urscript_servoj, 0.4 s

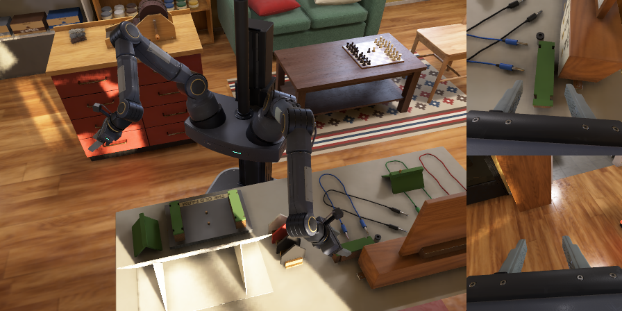R joints 30 28 43 107 86 -80 115, 506 -375 209, 33 -69 -64, -90 -43 0, 56. L joints 18 54 -15 55 132 -82 121, 478 574 88, -45 52 -73, 76 65 0, 66. Torso joints 484. Base. Camera 1200 584 1148, -63 -33 -70, -43 90 -4
servoj([0.5200, 0.4864, 0.7481, 1.8606, 1.5022, -1.3940, 2.0157]) # right
rq_move(126) # right
servoj([0.3139, 0.9380, -0.2547, 0.9665, 2.3020, -1.4225, 2.1100]) # left
rq_move(103) # left
set_torso([0.484])
set_base([0.000, 0.000, 0.0000])

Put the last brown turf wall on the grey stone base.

servoj([0.3608, 0.9697, -0.2576, 0.9934, 2.2906, -1.3474, 2.1334]) # left
set_base([0.000, 0.000, 0.0004])
